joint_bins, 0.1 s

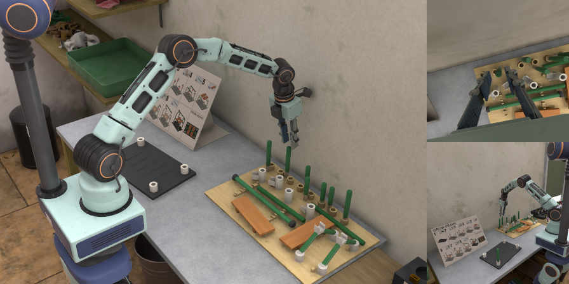R joints -10 47 -25 73 24 53 -18, 689 -44 1023, 20 0 -98, 0 -100 1, 34. Torso joints 425. Base. Camera -367 -1116 2012, 47 68 -56, 82 -57 -1

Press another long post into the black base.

129 131 130 130 129 123 127 63 128 128 128 128
